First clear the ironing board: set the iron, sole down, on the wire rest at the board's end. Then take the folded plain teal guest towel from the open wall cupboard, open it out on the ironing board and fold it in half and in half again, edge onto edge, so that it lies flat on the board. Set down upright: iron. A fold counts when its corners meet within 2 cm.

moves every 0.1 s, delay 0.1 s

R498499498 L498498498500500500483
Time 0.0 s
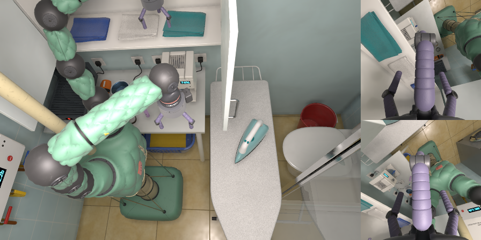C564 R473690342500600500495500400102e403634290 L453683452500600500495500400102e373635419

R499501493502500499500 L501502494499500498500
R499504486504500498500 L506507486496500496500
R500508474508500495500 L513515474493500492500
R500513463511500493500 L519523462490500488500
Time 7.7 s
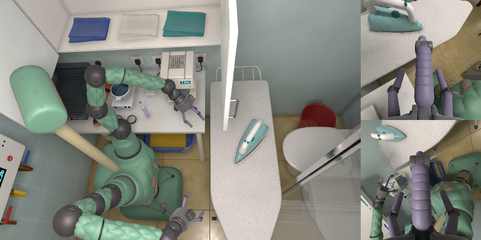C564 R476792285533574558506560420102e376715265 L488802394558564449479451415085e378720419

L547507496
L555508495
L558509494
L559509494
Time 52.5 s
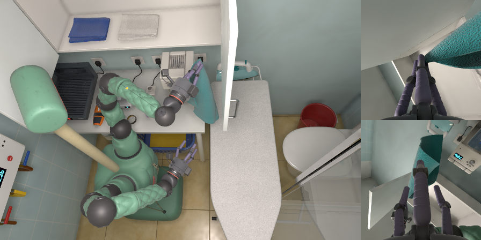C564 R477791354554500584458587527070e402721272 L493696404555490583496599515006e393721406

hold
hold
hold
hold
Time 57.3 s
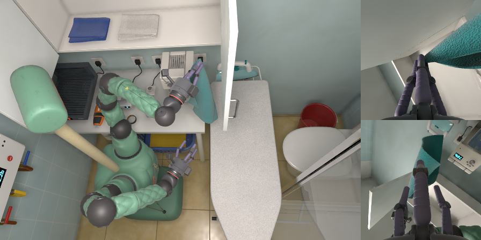C564 R477791354554500584458587527070e402721272 L493696404555490583496599515006e393721406

hold
hold
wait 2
L499498501502498503500
L499498501504496505500
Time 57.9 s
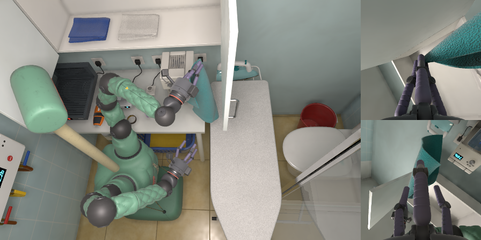C564 R477791354554500584458587527070e402721272 L493696404555490583496599515006e393721406

L499498501505495506500
L499498501506496507500
L499498501506496507500
L498497502505495507500
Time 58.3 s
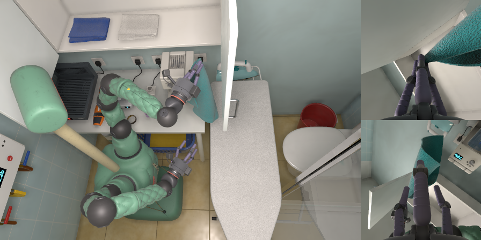C564 R477791354554500584458587527070e402721272 L493696404551489585487597521006e395720405

L498497502505495506500
L499497502505495506500
L499498501506495507500
L499498502506495507500
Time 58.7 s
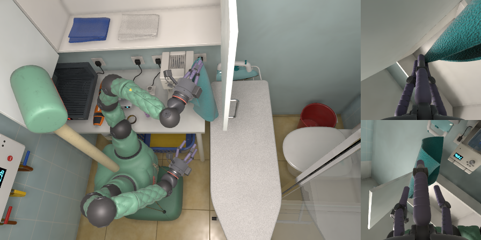C564 R477791354554500584458587527070e402721272 L493696405547487588478594525006e397720404

L499498501506496507500
L499498501505496507500
L499497501505495507500
L499497502505495506500
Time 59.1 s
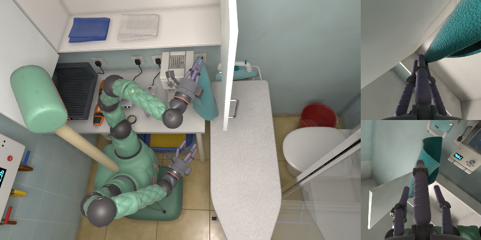C564 R477791354554500584458587527070e402721272 L494695405544485589469590530006e398720403

L499497502506495506500
L499498501506496507500
L498498501505496507500
L498497502505495507500
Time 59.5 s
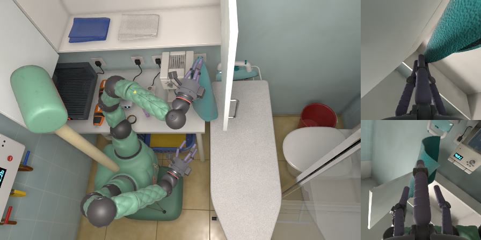C564 R477791354554500584458587527070e402721272 L494695406539483590460585534006e400720402

L498497502505495506500
L499497502505496506500
L499498501503497504500
hold
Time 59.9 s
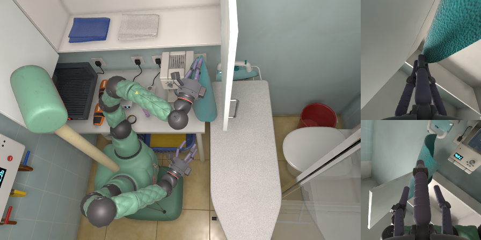C564 R477791354554500584458587527070e402721272 L494695406536480591451580536006e402720401

hold
hold
hold
hold
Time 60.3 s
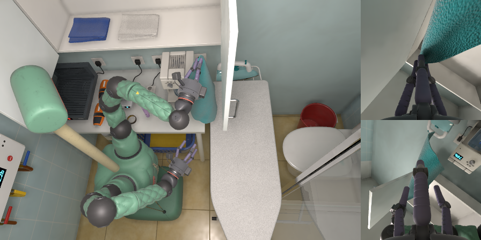C564 R477791354554500584458587527070e402721272 L494695407535480592450578536006e402720401

hold
hold
hold
hold
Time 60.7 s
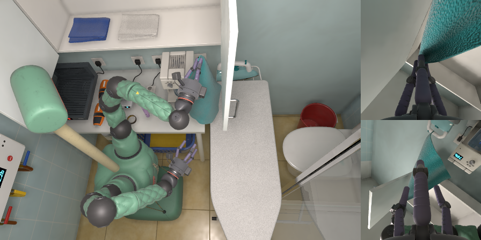C564 R477791354554500584458587527070e402721272 L494695407535480592450578536006e402720401

hold
hold
hold
hold
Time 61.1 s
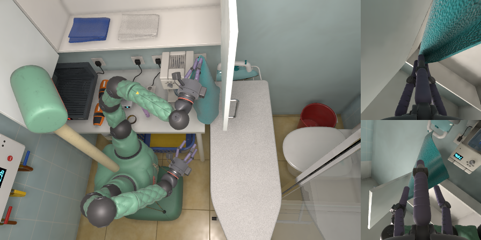C564 R477791354554500584458587527070e402721272 L494695407535480592450578536006e402720401

hold
hold
hold
hold
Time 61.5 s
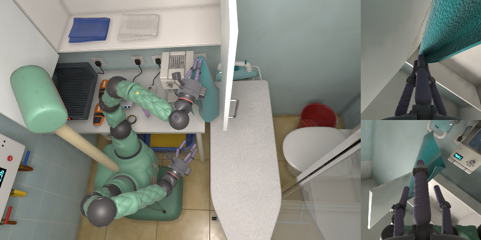C564 R477791354554500584458587527070e402721272 L494695407535480592450578536006e402720401

hold
hold
hold
hold
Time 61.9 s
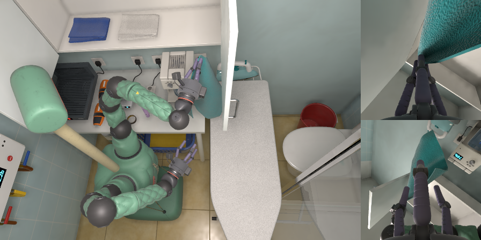C564 R477791354554500584458587527070e402721272 L494695407535480592450578536006e402720401

hold
hold
hold
hold
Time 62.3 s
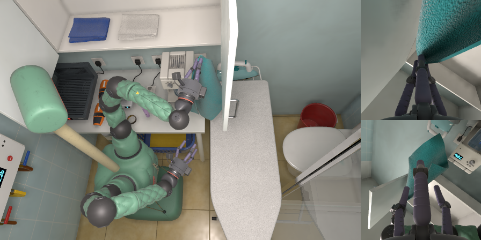C564 R477791354554500584458587527070e402721272 L494695407535480592450578536006e402720401

hold
hold
hold
hold
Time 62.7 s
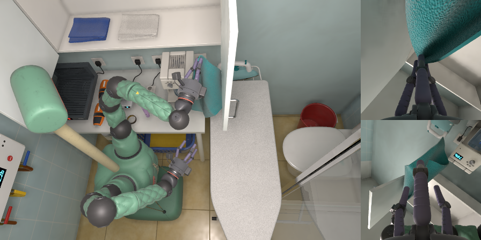C564 R477791354554500584458587527070e402721272 L494695407535480592450578536006e402720401

hold
hold
hold
hold
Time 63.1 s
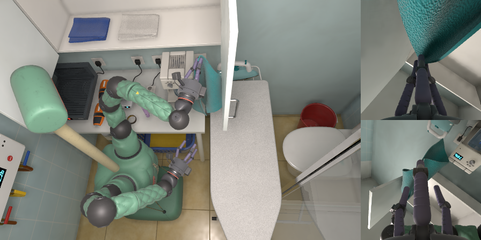C564 R477791354554500584458587527070e402721272 L494695407535480592450578536006e402720401

hold
hold
hold
hold
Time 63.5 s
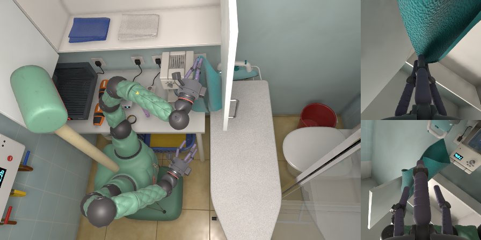C564 R477791354554500584458587527070e402721272 L494695407535480592450578536006e402720401

hold
hold
hold
hold
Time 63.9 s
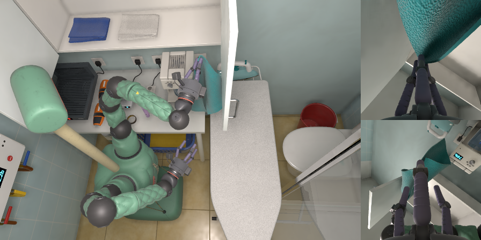C564 R477791354554500584458587527070e402721272 L494695407535480592450578536006e402720401

hold
hold
hold
hold
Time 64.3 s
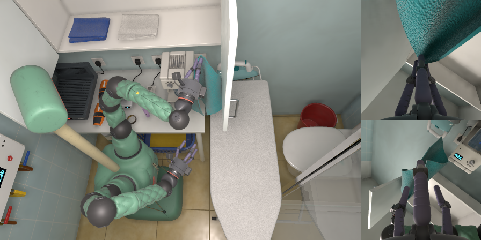C564 R477791354554500584458587527070e402721272 L494695407535480592450578536006e402720401

hold
hold
hold
hold
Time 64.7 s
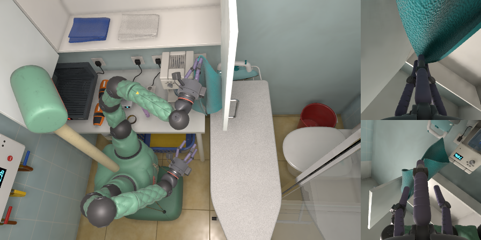C564 R477791354554500584458587527070e402721272 L494695407535480592450578536006e402720401

hold
hold
hold
hold
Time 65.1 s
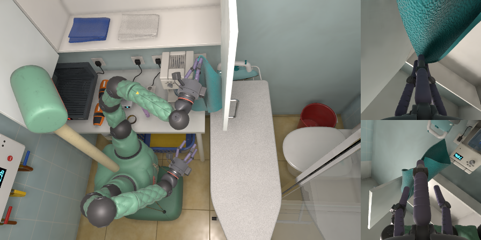C564 R477791354554500584458587527070e402721272 L494695407535480592450578536006e402720401

hold
hold
hold
hold
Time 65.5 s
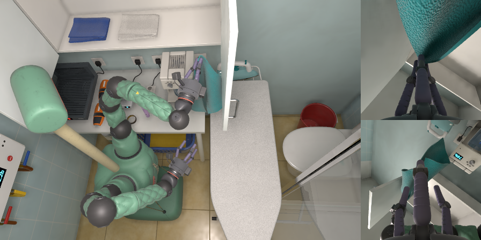C564 R477791354554500584458587527070e402721272 L494695407535480592450578536006e402720401

hold
hold
hold
hold
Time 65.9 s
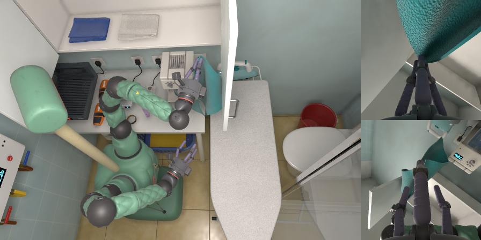C564 R477791354554500584458587527070e402721272 L494695407535480592450578536006e402720401

hold
hold
hold
hold
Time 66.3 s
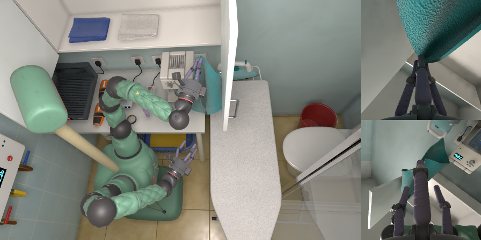C564 R477791354554500584458587527070e402721272 L494695407535480592450578536006e402720401

hold
hold
hold
hold
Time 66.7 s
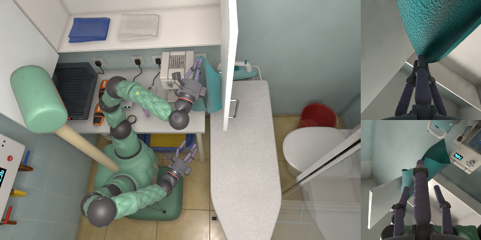C564 R477791354554500584458587527070e402721272 L494695407535480592450578536006e402720401

hold
hold
hold
hold
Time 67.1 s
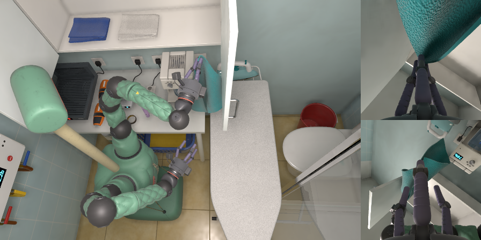C564 R477791354554500584458587527070e402721272 L494695407535480592450578536006e402720401

hold
hold
hold
hold
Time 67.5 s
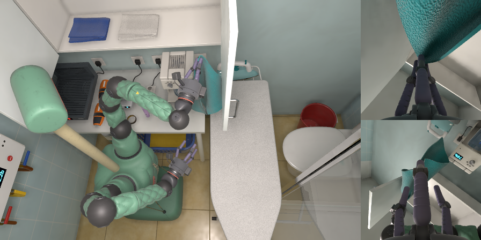C564 R477791354554500584458587527070e402721272 L494695407535480592450578536006e402720401

hold
hold
hold
hold
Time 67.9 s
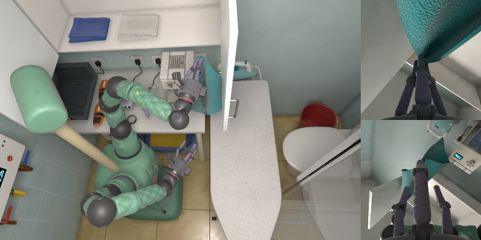C564 R477791354554500584458587527070e402721272 L494695407535480592450578536006e402720401

hold
R498499502500499500500 L498499500501505500500
R497498504500498500500 L498499500501510500500
R496498506500498500500 L497499501500513500500
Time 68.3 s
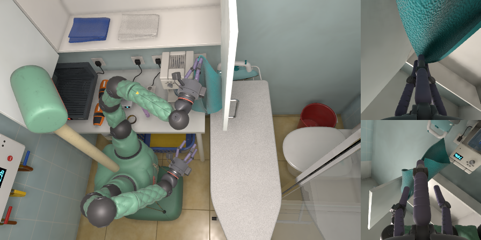C564 R477791355554500584458587527070e402721272 L494695406536480591450578537006e401720402

R496498506500497500500 L497498501500514500500
R497498506500497500500 L498498501500514500500
R497498505500497500500 L499499500500514500500
R496498506500497500500 L498499500500514501500
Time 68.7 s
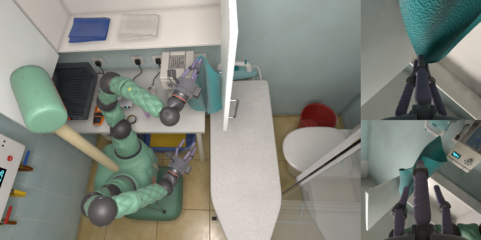C564 R476791357551500586457587525070e402721273 L493695407551479584457578545006e393720408

R496498506500497500500 L497499500500514501500
R496498506500497500500 L497498500500514500500
R497498505500497500500 L497498500500515500500
R497498505500497500500 L497498500500515500500
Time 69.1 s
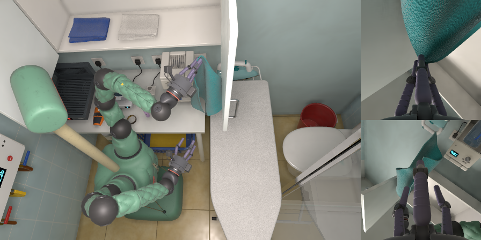C564 R475791359547500588456587524070e403721274 L493695407566479572466578553006e383721416

R496498505500497500500 L497498500500515500500
R496498506500497500500 L497498500500514500500
R496498506500497500500 L497498500500514500500
R497498506500497500500 L497499500500514500500
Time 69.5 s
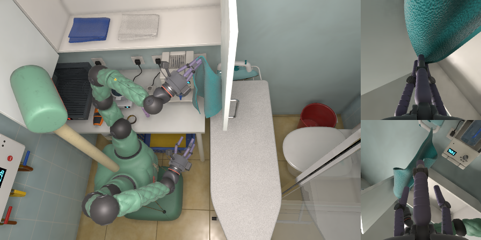C564 R474791361544500590455587522070e404722274 L493695407577479561475578557006e377723421

R496498505500497499500 L497499500500514500500
R496498505500497499500 L497498500499514500500
R496498505500497500500 L497498499499515500500
R497498505500497500500 L497498499500515500500
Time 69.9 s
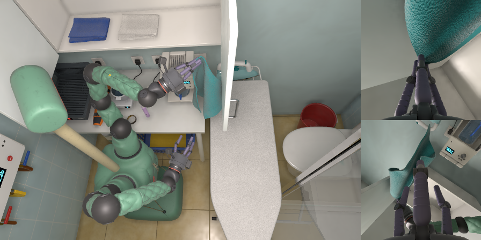C564 R473791363541500591455587520070e405722275 L492695407586479547485578561006e369725426

R497498505500497500500 L496499500500514500500
R497498505500497500500 L496499499500514500500
R496498505500497500500 L497498499500514500500
R496498505500497500500 L497498499500515500500
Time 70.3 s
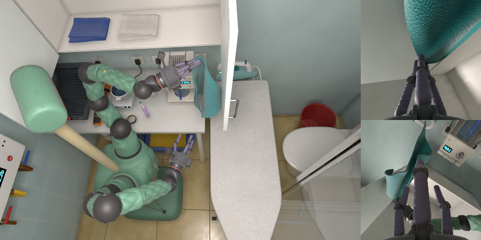C564 R473790365537500593454587518070e406722275 L491695407593480531496578562006e361727429

R496498505500497500500 L497498499500514500500
R497498505500497500500 L496499499500513500500
R497498504500497500500 L496499499500511500500
L497498499500508500500
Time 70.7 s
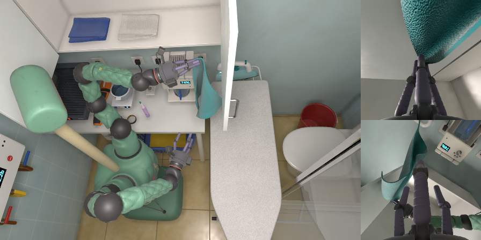C564 R472790367533501594453587516070e408722276 L491695407597480514508578561006e352729429

hold
hold
hold
hold
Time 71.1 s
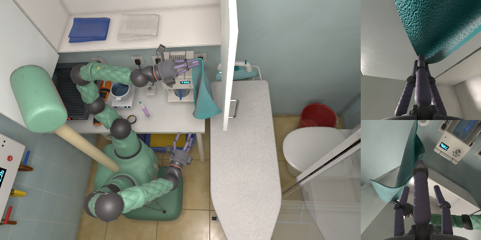C564 R471790368532501595452587516070e408722276 L491695407598480509511579561006e351729428

hold
hold
L498498498
hold
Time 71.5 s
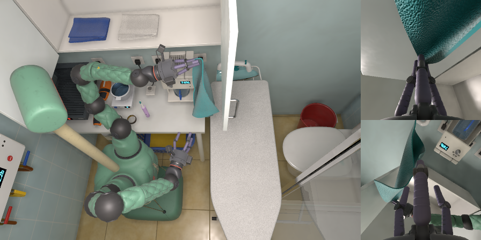C564 R471790368532501595452587516070e408722276 L491695407598480509511579561006e351729429

hold
hold
hold
hold
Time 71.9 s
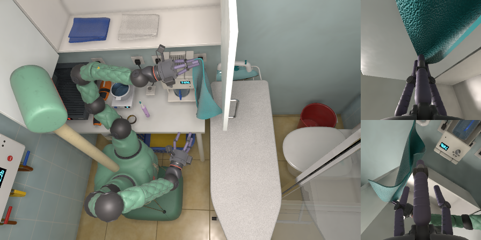C564 R471790368532501595452587516070e408722276 L490695407598480509511579561006e351729429

hold
hold
hold
hold
